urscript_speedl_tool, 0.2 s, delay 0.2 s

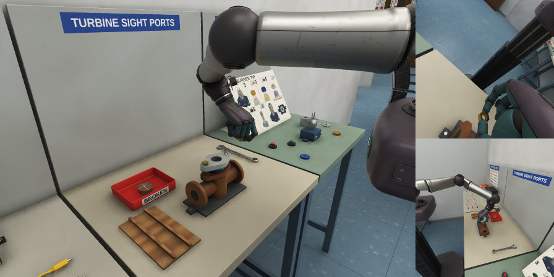R 102 341 753, -1 100 0, 80 1 -60, 5, tips 18 32 107, 20 60 109, 7 45 63, -10 42 56, -22 41 51. Base. Camera 505, -1 40 92, 100 1 0

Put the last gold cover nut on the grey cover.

speedl(in_tool([-0.052, -0.073, 0.028, -0.04, 0.01, -1.66]), a=5)
rq_move(255)
set_thumb([0.000, 0.000, 0.000])
set_index([0.000, 0.000, 0.000])
set_middle([0.000, 0.000, 0.000])
set_ring([0.000, 0.000, 0.000])
set_little([0.000, 0.000, 0.000])
set_base([0.000, 0.000, 0.00])
